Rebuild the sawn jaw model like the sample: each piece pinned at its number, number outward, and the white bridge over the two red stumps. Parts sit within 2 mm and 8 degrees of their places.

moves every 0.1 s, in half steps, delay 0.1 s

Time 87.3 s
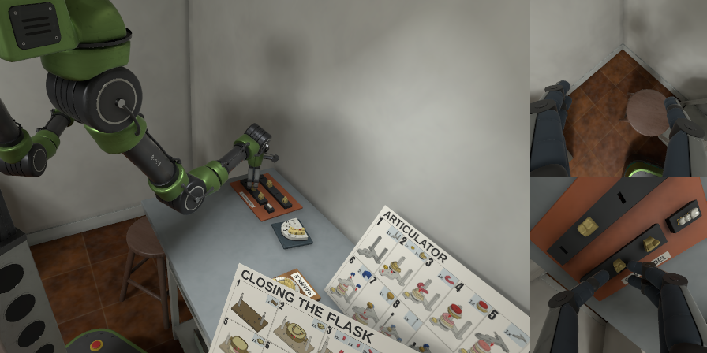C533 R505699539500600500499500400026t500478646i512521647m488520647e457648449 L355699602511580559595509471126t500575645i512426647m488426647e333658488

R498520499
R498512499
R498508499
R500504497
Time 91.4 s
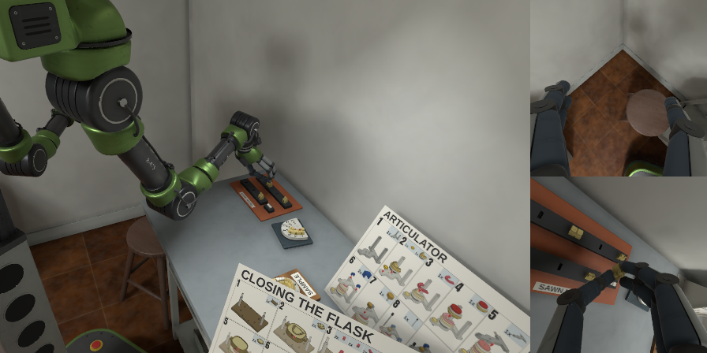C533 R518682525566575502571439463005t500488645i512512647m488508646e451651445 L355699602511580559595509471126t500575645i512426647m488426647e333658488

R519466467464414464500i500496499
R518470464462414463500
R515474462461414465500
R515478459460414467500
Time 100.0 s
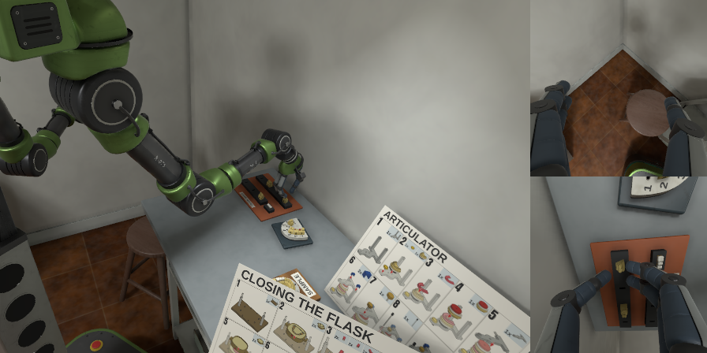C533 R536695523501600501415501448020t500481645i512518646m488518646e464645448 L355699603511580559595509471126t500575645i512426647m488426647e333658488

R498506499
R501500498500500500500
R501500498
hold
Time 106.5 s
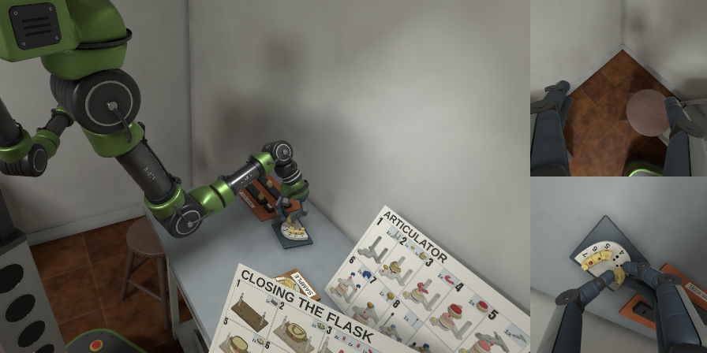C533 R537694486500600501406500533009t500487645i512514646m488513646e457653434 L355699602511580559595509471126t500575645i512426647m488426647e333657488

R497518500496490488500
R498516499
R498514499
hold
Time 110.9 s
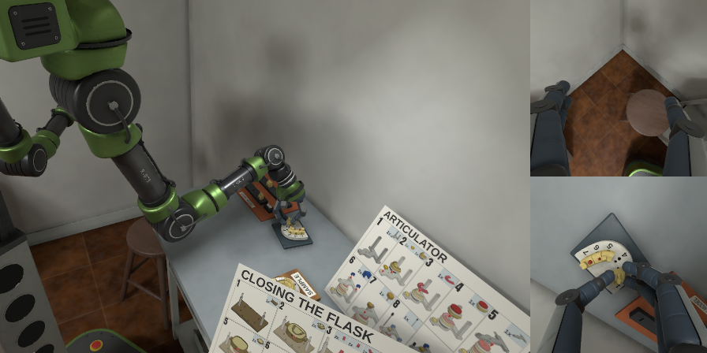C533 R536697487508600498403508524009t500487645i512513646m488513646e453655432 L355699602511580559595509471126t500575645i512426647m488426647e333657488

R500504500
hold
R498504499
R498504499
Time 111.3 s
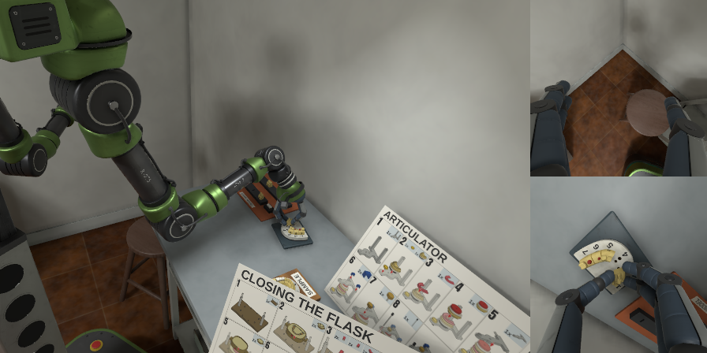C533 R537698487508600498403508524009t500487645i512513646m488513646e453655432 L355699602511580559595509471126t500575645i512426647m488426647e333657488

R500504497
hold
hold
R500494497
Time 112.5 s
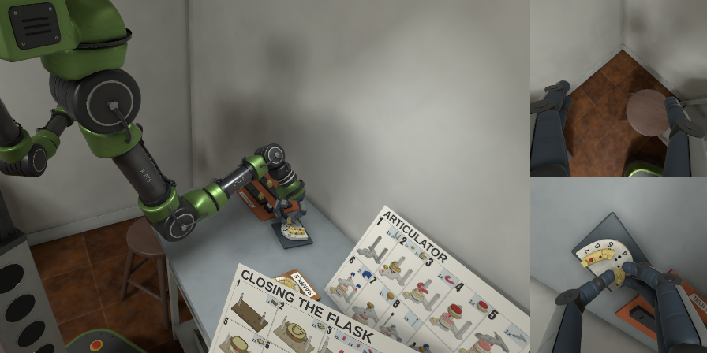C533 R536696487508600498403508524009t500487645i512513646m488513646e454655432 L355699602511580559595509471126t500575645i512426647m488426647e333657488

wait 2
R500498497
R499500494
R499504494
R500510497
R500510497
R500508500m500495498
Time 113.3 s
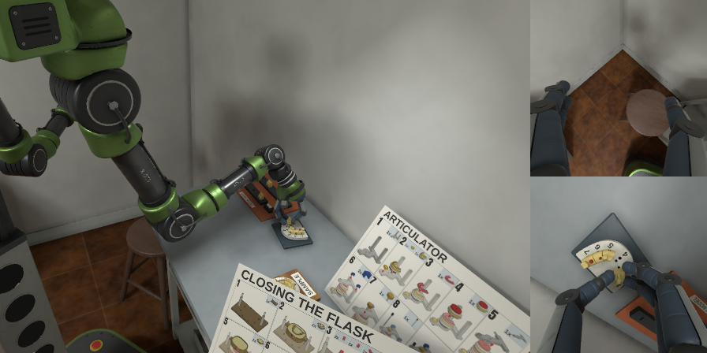C533 R536697487508600498403508524009t500487645i512513646m488513646e453655432 L355699602511580559595509471126t500575645i512426647m488426647e333657488

R500506500
hold
R500504500
hold
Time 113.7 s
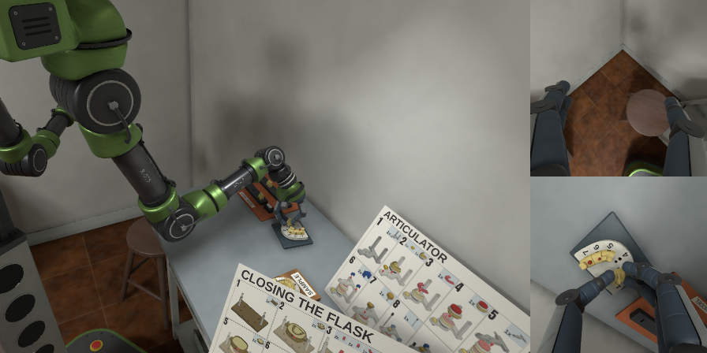C533 R537698487508600498403508524009t500487645i512513646m488513646e453655432 L355699602511580559595509471126t500575645i512426647m488426647e333657488

R500504497
R500504497
hold
hold
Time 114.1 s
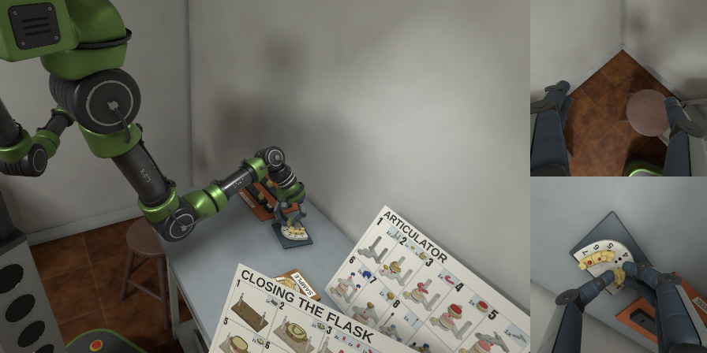C533 R537698487508600498403509524009t500487645i512513646m488513646e453655432 L355699602511580559595509471126t500575645i512426647m488426647e333657488

R498496499
R498488499
R498484499
R501482498
hold
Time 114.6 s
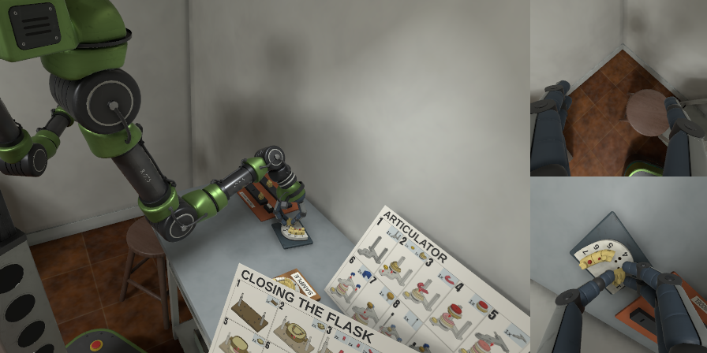C533 R537697487508600498403508524009t500487645i512513646m488513646e453655432 L355699602511580559595509471126t500575645i512426647m488426647e333658488

R500492497
hold
hold
hold
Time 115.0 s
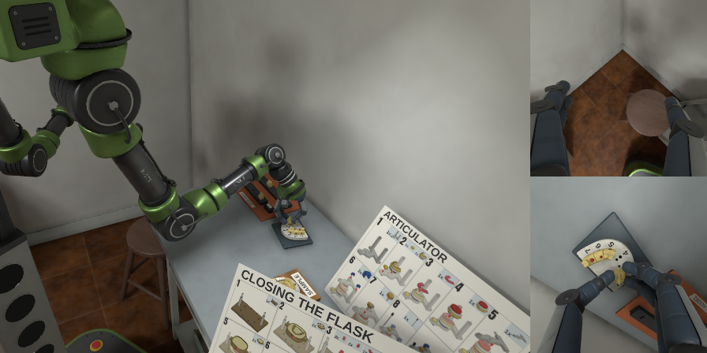C533 R537696487508600498403508524009t500487645i512513646m488513646e454655432 L355699602511580559595509471126t500575645i512426647m488426647e333657488

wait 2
R497500498
R494500498
R494506498
R497508498
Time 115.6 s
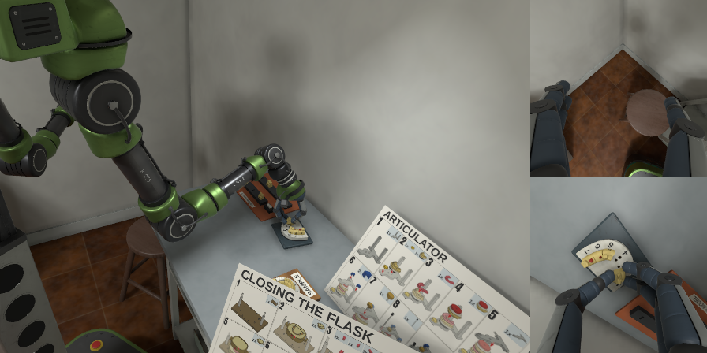C533 R536696487508600498403508524009t500487645i512513646m488513646e453655432 L355699602511580559595509471126t500575645i512426647m488426647e333657488

R498510499
R500508500
R500506500
hold
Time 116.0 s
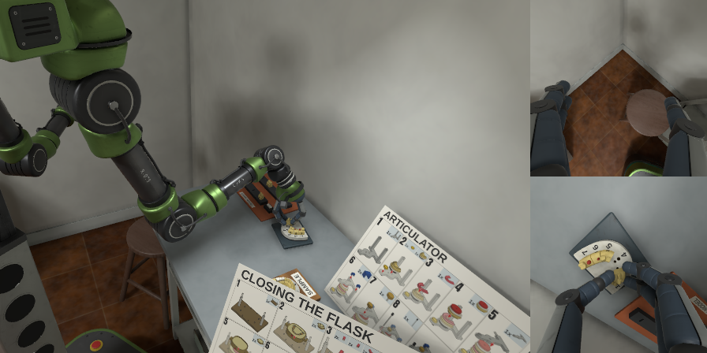C533 R536698487508600498403508524009t500487645i512513646m488513646e453655432 L355699602511580559595509471126t500575645i512426647m488426647e333657488

R498502499
R498502499
R500504497
R500506497
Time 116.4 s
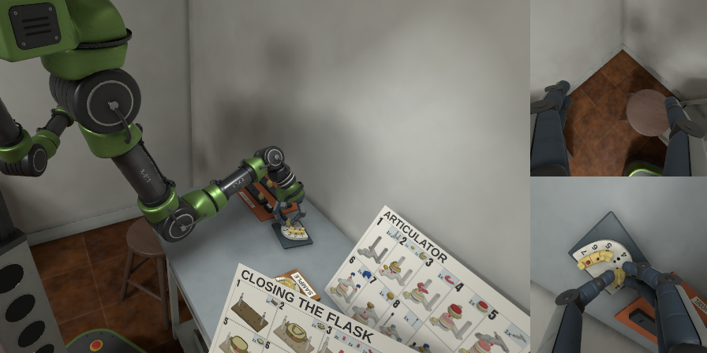C533 R536698487508600498403508524009t500487645i512513646m488513646e453655432 L355699602511580559595509471126t500575645i512426647m488426647e333657488

hold
hold
hold
hold
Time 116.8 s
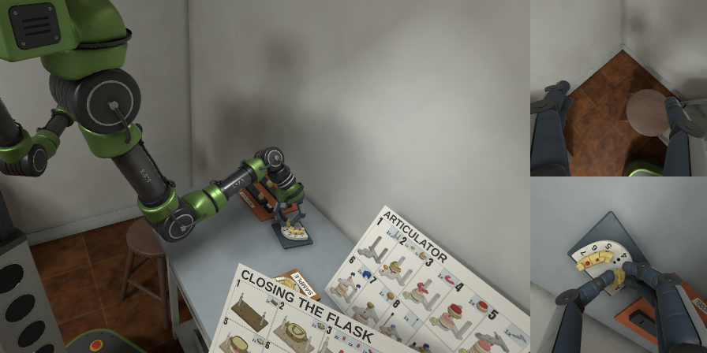C533 R536699487508600498403508524009t500487645i512513646m488513646e453655432 L355699602511580559595509471126t500575645i512426647m488426647e333657488

hold
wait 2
R500502500
hold
hold
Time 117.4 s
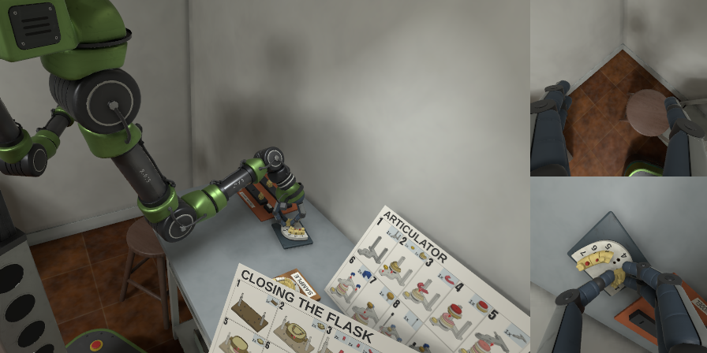C533 R536699487508600498403508524009t500487645i512513646m488513646e453655432 L355699602511580559595509471126t500575645i512426647m488426647e333657488

hold
R500492497
R500484497
R500480497
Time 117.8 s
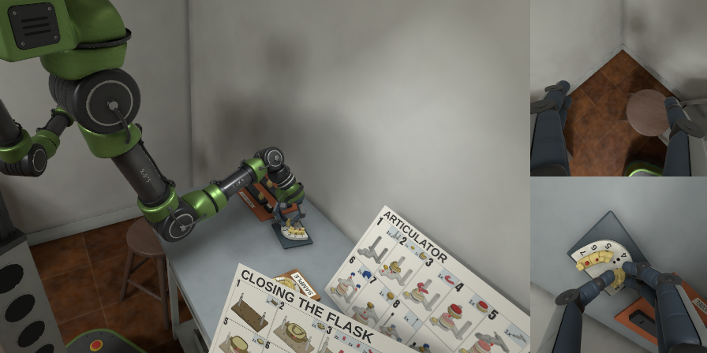C533 R536699487508600498403508524009t500487645i512513646m488513646e453655432 L355699602511580559595509471126t500575645i512426647m488426647e333658488

R500482497
R498486499
hold
hold
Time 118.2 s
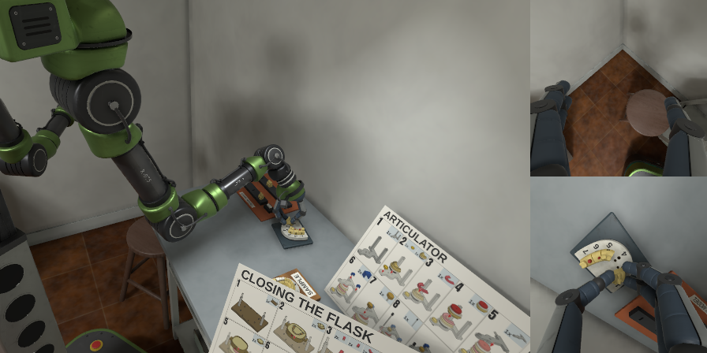C533 R536696487508600498403508524009t500487645i512513646m488513646e453655432 L355699602511580559595509471126t500575645i512426647m488426647e333658488

hold
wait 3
R501500496
hold
R499506494
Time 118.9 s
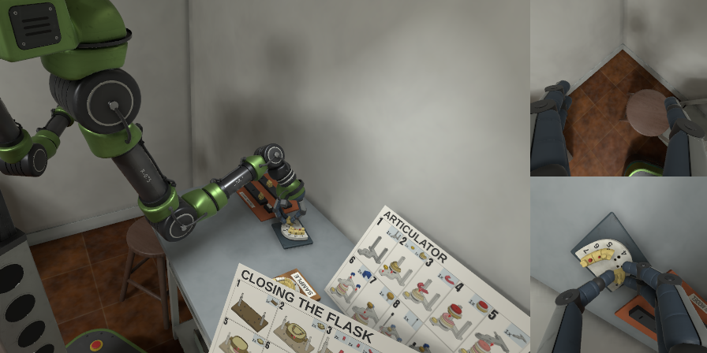C533 R536696487508600498403508524009t500487645i512513646m488513646e453655432 L355699602511580559595509471126t500575645i512426647m488426647e333657488

R498510496
R500510497
R501508498
hold
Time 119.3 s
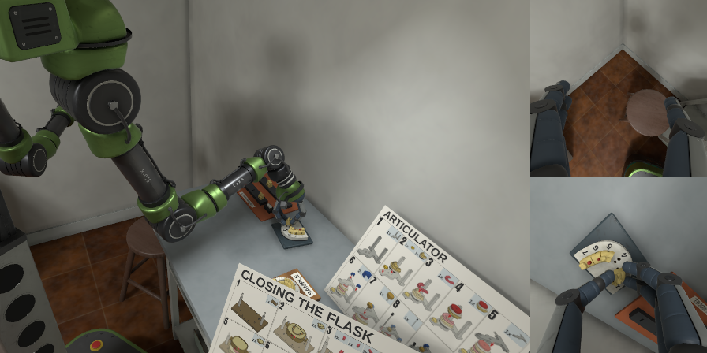C533 R536697487508600498403508524009t500487645i512513646m488513646e453655432 L355699602511580559595509471126t500575645i512426647m488426647e333657488

R500504500
hold
R500502500
R498504499
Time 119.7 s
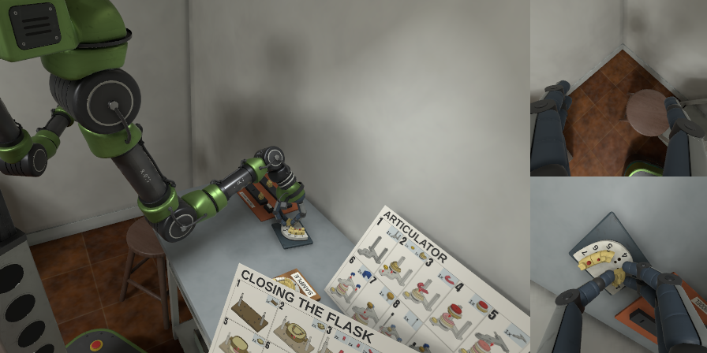C533 R536698487508600498403508524009t500487645i512513646m488513646e453655432 L355699602511580559595509471126t500575645i512426647m488426647e333657488

Rt500507497i500494498m500495499
R500506497
hold
hold
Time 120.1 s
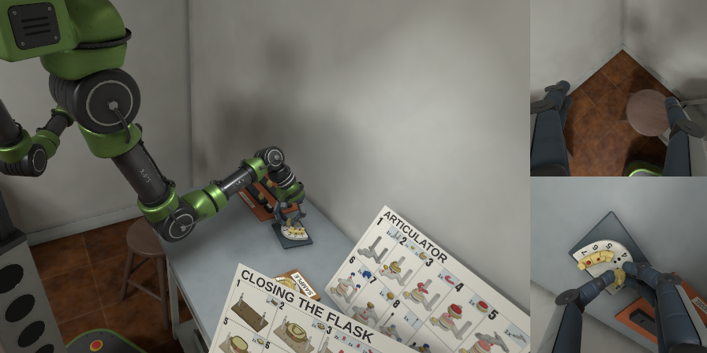C533 R536698487508600498403509524009t500487644i512513646m488513646e453655432 L355699602511580559595509471126t500575645i512426647m488426647e333657488

R500504497
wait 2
R500496497
R500488497
R500484497
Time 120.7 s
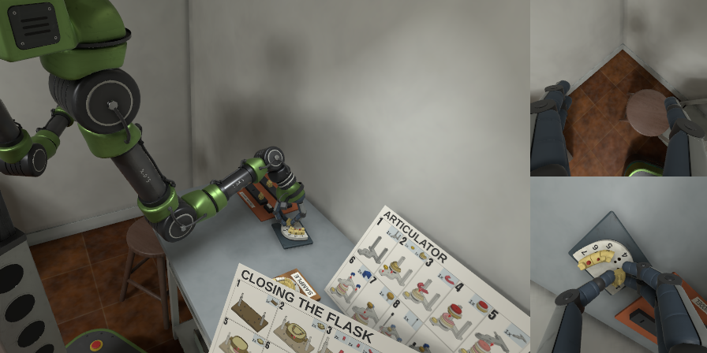C533 R536698487508600498403508524009t500487644i512513646m488513646e453655432 L355699602511580559595509471126t500575645i512426647m488426647e333658488

R500484497
R498488499
R498492499
hold
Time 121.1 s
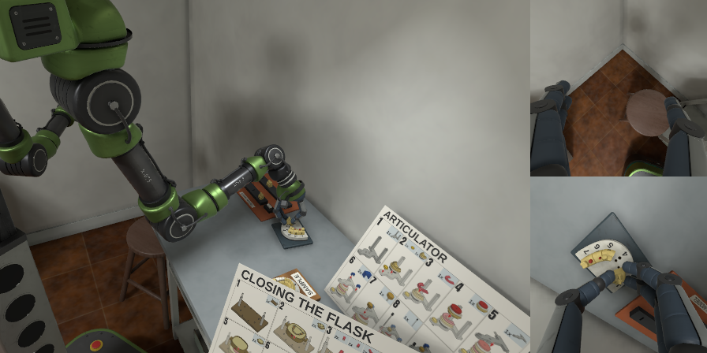C533 R536696487508600498403508524009t500487644i512514646m488513646e453655432 L355699602511580559595509471126t500575645i512426647m488426647e333658488

hold
hold
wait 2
R500500497510506503500
R501500496518510506500
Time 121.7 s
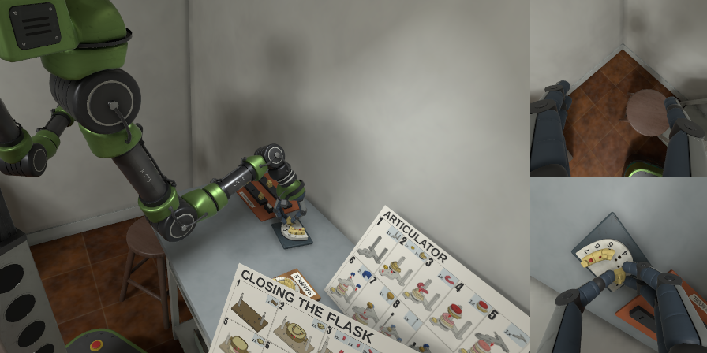C533 R536696487508600498403508524009t500487644i512514646m488513646e453655432 L355699602511580559595509471126t500575645i512426647m488426647e333657488

R501506496518510506500
R501510496
R501510498
R500508500
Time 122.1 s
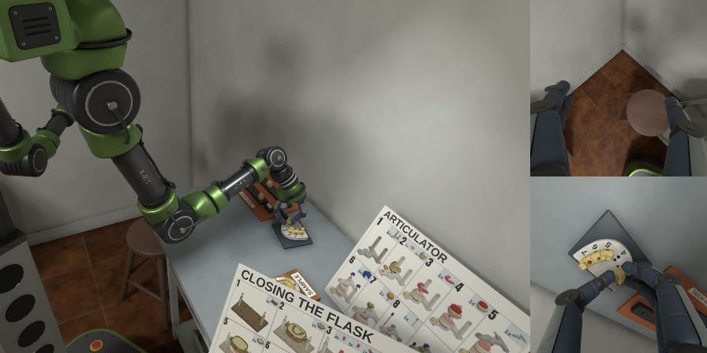C533 R536697487506600506404504529009t500487644i512514646m488513646e453655431 L355699602511580559595509471126t500575645i512426647m488426647e333657488

hold
R500504500
hold
hold
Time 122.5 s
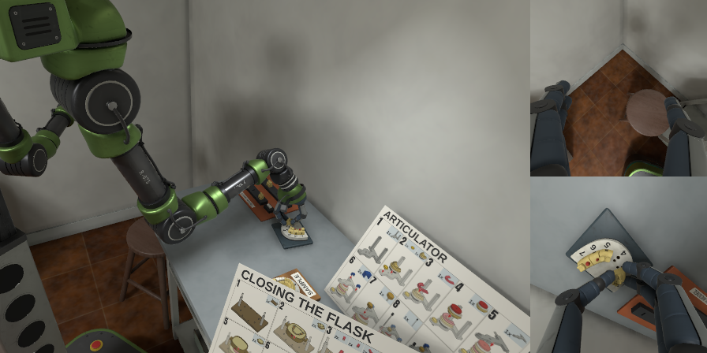C533 R537698487506600506404504529009t500487644i512514646m488513646e453655431 L355699602511580559595509471126t500575645i512426647m488426647e333657488

R500504497
hold
R500506497
Rt500506499m500493498
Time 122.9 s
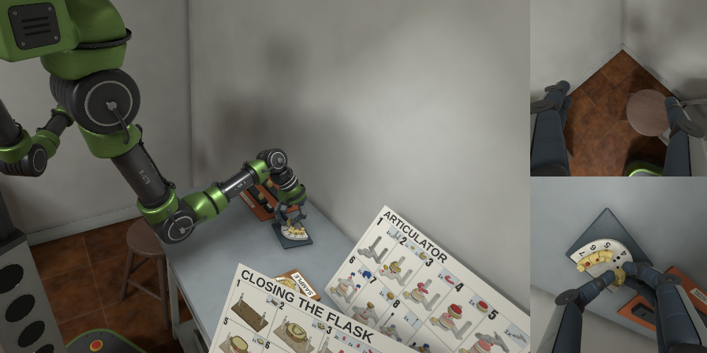C533 R537698487506600506404504529009t500487644i512514646m488513646e453655431 L355699602511580559595509471126t500575645i512426647m488426647e333657488

hold
hold
R498496499
R498488499t500507497m500495498
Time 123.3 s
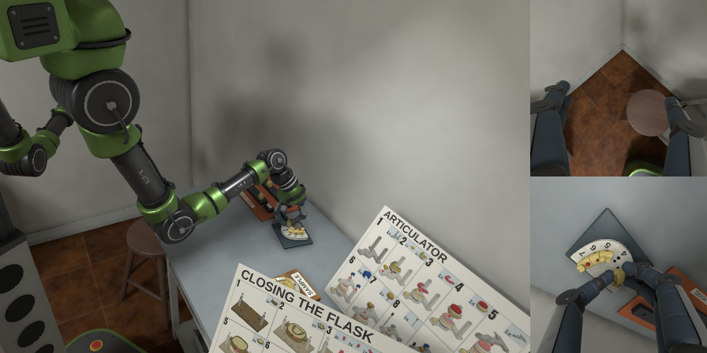C533 R537698487506600506404504529009t500487645i512513646m488512646e453655431 L355699602511580559595509471126t500575645i512426647m488426647e333657488

R498484499
R501484498t500506497i500495498m500496498
R500488497t500505498
R500492497t500506498m500495498
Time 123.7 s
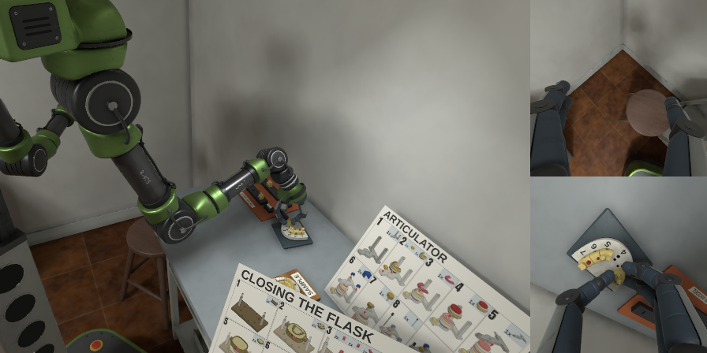C533 R537697487506600506404504529009t500487645i512513646m488513646e453655431 L355699603511580559595509471126t500575645i512426647m488426647e333658488

Rm500494498
hold
Rt500507497
hold
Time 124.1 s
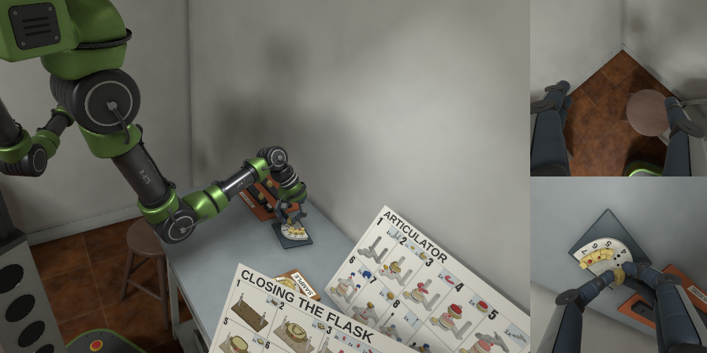C533 R537696487506600506404504529009t500486645i512513646m488513646e454655431 L355699602511580559595509471126t500575645i512426647m488426647e333657488

hold
R497498498490498497500
R494500498482496497500
R494504498481496496500
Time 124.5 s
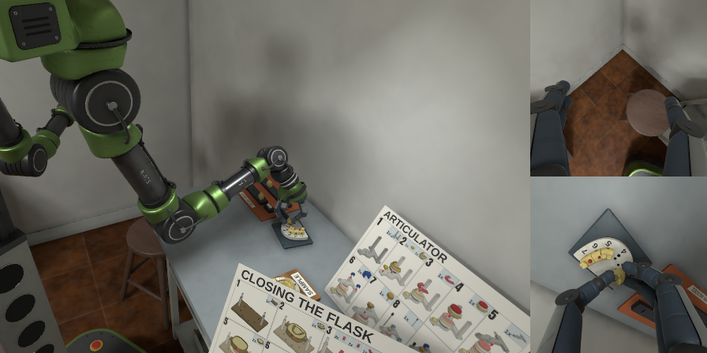C533 R537696487506600504404505529009t500487645i512513646m488513646e454655432 L355699602511580559595509471126t500575645i512426647m488426647e333657488

R494510498487498498500
R498510499
R500508500
hold
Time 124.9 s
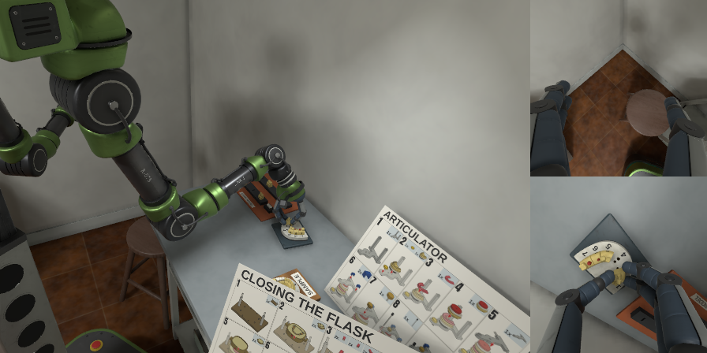C533 R536697487507600497404508527009t500487645i512513646m488513646e454655433 L355699602511580559595509471126t500575645i512426647m488426647e333657488

R500502500
R500502500
R498502499
R498504499
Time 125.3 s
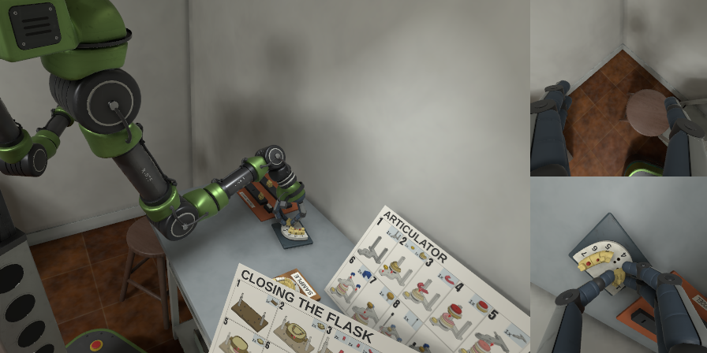C533 R536698487507600497404508527009t500487645i512513646m488513646e454655433 L355699602511580559595509471126t500575645i512426647m488426647e333657488

R500504497
R500504497
hold
hold
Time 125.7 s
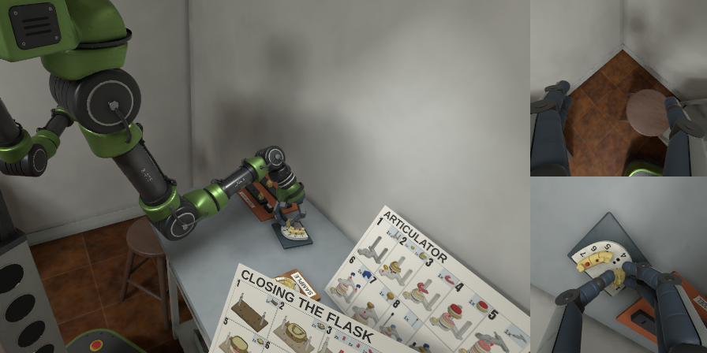C533 R536699487507600497404508527009t500487645i512513646m488513646e454655433 L355699602511580559595509471126t500575645i512426647m488426647e333657488

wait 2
R498502499
R498504499
R498506499
R498508499
